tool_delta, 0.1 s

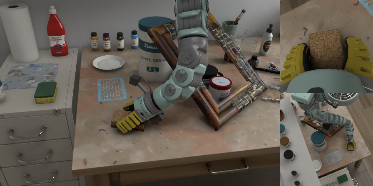R -43 495 611, -76 63 16, 21 0 98, 61. Camera 515, 0 55 83, 100 0 0

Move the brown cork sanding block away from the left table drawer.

R500500500500500500524
